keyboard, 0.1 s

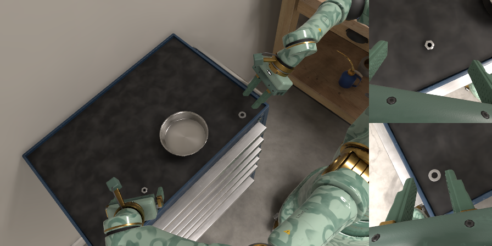R 97 865 510, -56 78 -28, -43 1 90, 40. L -229 861 226, -9 82 57, 99 -1 16, 110. Camera 946, -11 89 45, 99 12 0

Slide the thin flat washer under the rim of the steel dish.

R> f1
